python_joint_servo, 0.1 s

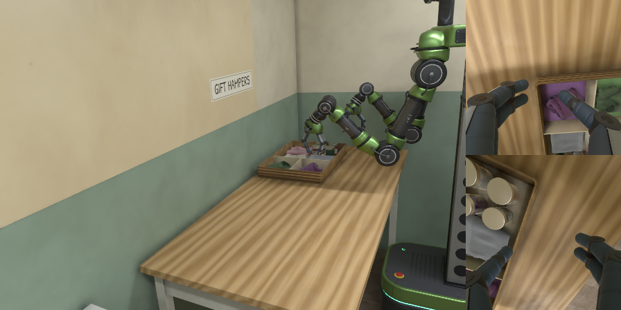R joints -3 5 137 16 -103 165, 455 -171 962, 1 0 -100, -89 -46 -1, 90, tips 0 -54 146, 12 53 147, -12 52 147. L joints 13 17 121 16 -100 163, 546 297 967, 0 0 -100, 98 -21 0, 43, tips 0 31 145, 12 -29 147, -12 -29 147. Torso joints 568. Base. Camera 50 1968 1500, 47 -83 -29, -88 -47 -8
right.servo_j([-0.056, 0.081, 2.399, 0.273, -1.806, 2.878])
right.gripper.move(0.090)
right.move_thumb(0.000, -0.054, 0.146)
right.move_index(0.012, 0.053, 0.147)
right.move_middle(-0.012, 0.052, 0.147)
left.servo_j([0.223, 0.302, 2.107, 0.272, -1.751, 2.850])
left.gripper.move(0.043)
left.move_thumb(0.000, 0.031, 0.145)
left.move_index(0.012, -0.029, 0.147)
left.move_middle(-0.012, -0.029, 0.147)
torso.move(0.568)
base.move(0.000, 0.000, 0.000)

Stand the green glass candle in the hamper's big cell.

right.servo_j([-0.035, 0.008, 2.513, 0.286, -1.854, 2.882])
right.move_index(0.012, 0.053, 0.146)
right.move_middle(-0.012, 0.053, 0.147)
left.servo_j([0.222, 0.303, 2.105, 0.272, -1.750, 2.849])
left.gripper.move(0.042)
